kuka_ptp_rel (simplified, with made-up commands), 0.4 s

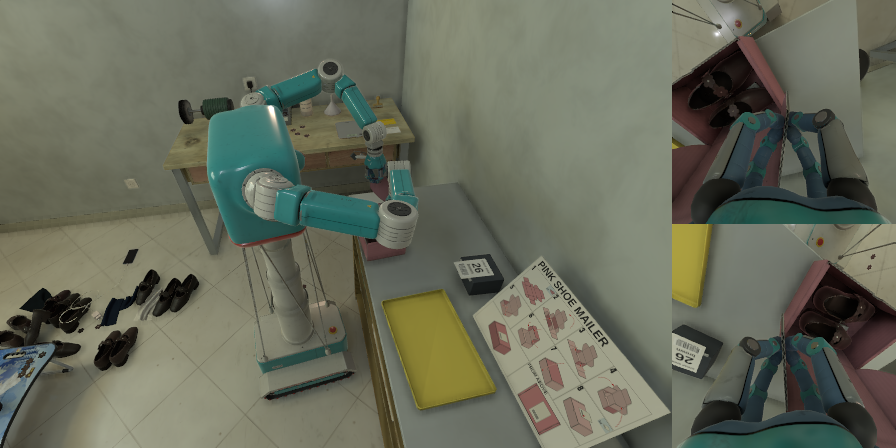R joints 72 47 -75 105 80 -82 2, 437 -165 1021, 3 1 -100, 34 94 2, 3, tips 0 -8 123, 8 0 122, 0 8 123, -8 0 123. L joints 99 35 -107 95 100 -58 -2, 452 99 1022, 4 -1 -100, -24 97 -2, 6, tips 0 11 121, 7 0 120, 0 -8 120, -9 0 120. Torso joints 582. Base. Camera 53 -998 1842, 14 73 -67, 97 -25 -6

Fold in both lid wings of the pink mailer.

R: PTP_REL {A1 -0.67, A2 -1.87, A3 0.92, A4 1.19, A5 -1.97, A6 -1.19, A7 19.43}
R: GRIP(0.0)
L: PTP_REL {A1 1.77, A2 -2.12, A3 -1.42, A4 1.03, A5 -0.20, A6 1.51, A7 19.75}
L: GRIP(0.0)
